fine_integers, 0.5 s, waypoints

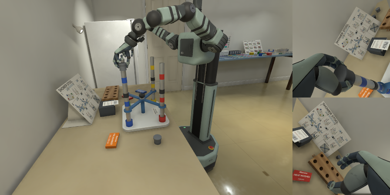R 474 -322 381, -1 1 -100, 97 -26 -1, 42, tips 13 12 104, 20 66 105, 5 67 105, -8 34 55. L 669 146 389, 2 -1 -100, -83 55 -2, 27, tips 12 -20 104, 21 -59 105, 5 -61 105, -8 -37 47. Base. Camera 881 869 521, -39 -83 -40, -90 44 -5
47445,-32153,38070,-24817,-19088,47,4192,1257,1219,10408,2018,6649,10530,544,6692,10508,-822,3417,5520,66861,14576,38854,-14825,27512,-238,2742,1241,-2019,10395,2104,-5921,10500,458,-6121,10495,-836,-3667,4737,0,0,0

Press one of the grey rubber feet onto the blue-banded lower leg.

47768,-32108,37928,-24813,-19082,93,4201,1243,1232,10408,2015,6630,10529,540,6688,10502,-820,3420,5494,67012,14683,38562,-14897,27611,-102,1247,1660,-5233,9094,1777,-4286,10008,448,-4331,9857,-835,-3670,4729,-4,0,-4
